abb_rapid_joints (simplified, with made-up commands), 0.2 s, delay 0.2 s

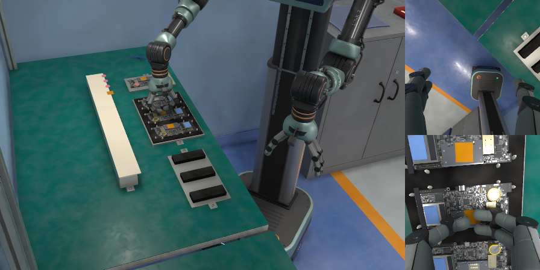R joints -26 31 100 35 -67 45, 293 -366 17, 9 11 -99, 75 -66 0, 4, tips 0 -12 129, 12 9 130, -12 10 130. L joints 21 -4 93 -4 -114 90, 514 215 203, 0 0 -100, 0 -100 0, 126, tips 0 75 145, 12 -74 147, -12 -74 147. Torso joints 904. Base. Camera 1459 432 1004, -70 -37 -61, -49 87 4
T_ROB_R: MoveAbsJ [-25.9,31.1,100.2,35.1,-67.3,44.8], v10, fine, tool0;
T_ROB_R: g_MoveTo 4.2;
T_ROB_R: Set_thumb [0.0,-11.9,129.0];
T_ROB_R: Set_index [11.5,9.3,130.1];
T_ROB_R: Set_middle [-11.5,9.6,130.1];
T_ROB_L: MoveAbsJ [20.7,-3.7,92.8,-3.8,-113.6,89.8], v10, fine, tool0;
T_ROB_L: g_MoveTo 126.1;
T_ROB_L: Set_thumb [0.0,75.1,145.4];
T_ROB_L: Set_index [11.5,-74.1,146.5];
T_ROB_L: Set_middle [-11.5,-74.1,146.5];
Set_torso [904.2];
Set_base [0.0,0.0,0.0];

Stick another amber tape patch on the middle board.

T_ROB_R: MoveAbsJ [-22.0,25.4,99.9,24.5,-76.9,44.2], v300, fine, tool0;
T_ROB_R: g_MoveTo 24.0;
T_ROB_R: Set_thumb [0.0,-22.5,129.2];
T_ROB_R: Set_index [11.5,21.0,130.2];
T_ROB_R: Set_middle [-11.5,21.0,130.2];
T_ROB_L: MoveAbsJ [20.7,-3.8,92.9,-3.9,-113.6,89.8], v10, fine, tool0;
Set_base [0.0,-0.1,0.0];
